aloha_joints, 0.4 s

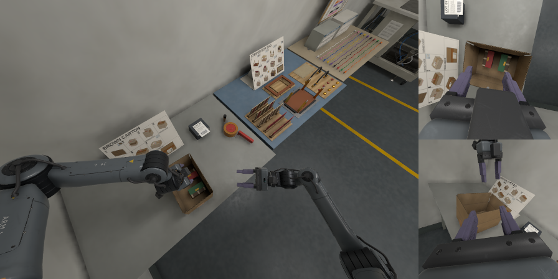R joints 4 37 -17 86 -71 26 155, 383 -141 323, 8 98 -21, 90 2 45, 50. L joints 70 38 -99 121 -66 -43 106, 399 110 336, 35 -12 -93, -80 -55 -23, 70. Torso joints 761. Base. Head 0 63. Camera 223 0 1034, 45 0 -89, 0 -100 0
[1.218, 0.670, -1.730, 2.107, -1.144, -0.755, 1.847, 0.75, 0.064, 0.638, -0.299, 1.497, -1.234, 0.450, 2.701, 0.53, 0.761, 0.000, 0.000, 0.000, -0.001, 1.101]

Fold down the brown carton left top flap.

[1.135, 0.810, -1.780, 1.852, -0.745, -0.530, 1.356, 1.00, -0.040, 0.711, -0.312, 1.706, -1.100, 0.304, 2.383, 0.30, 0.761, 0.000, 0.000, 0.000, -0.001, 1.101]
